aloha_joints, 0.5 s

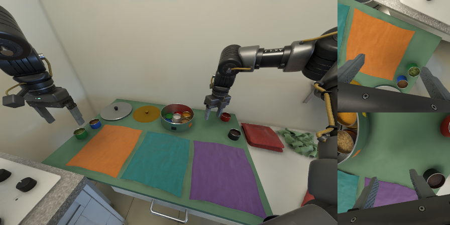R joints 128 41 -128 100 -74 25 -40, 526 -359 960, 1 0 -100, 6 -100 0, 62. L joints 138 26 -128 95 -74 41 130, 530 272 1061, 0 0 -100, 33 94 -1, 110. Torso joints 625. Base. Head -14 37. Camera 134 -21 1335, 77 -20 -61, -25 -97 0
[2.408, 0.460, -2.240, 1.654, -1.286, 0.714, 2.272, 1.00, 2.236, 0.707, -2.234, 1.750, -1.284, 0.443, -0.691, 0.56, 0.625, 0.000, 0.000, 0.000, -0.248, 0.650]

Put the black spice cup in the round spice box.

[2.408, 0.460, -2.240, 1.655, -1.286, 0.713, 2.273, 1.00, 2.317, 0.918, -2.262, 1.850, -1.392, 0.388, -0.485, 0.56, 0.625, 0.000, 0.000, 0.000, -0.248, 0.650]
